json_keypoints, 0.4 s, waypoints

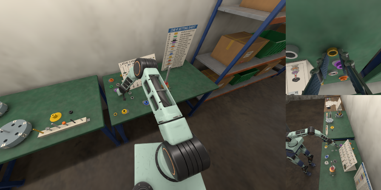R 656 328 25, 50 29 -82, -50 86 0, 29. Base. Camera -4 131 804, 62 -4 -78, -6 -100 0
{"arm": {"points": [596.5, 293.4, 123.5, 668.4, 306.8, 25.3, 643.9, 348.9, 25.2]}, "base": [0.0, 0.0, 0.000]}

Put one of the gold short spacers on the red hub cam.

{"arm": {"points": [596.6, 268.6, 163.2, 661.2, 294.5, 65.0, 651.1, 311.8, 65.0]}}
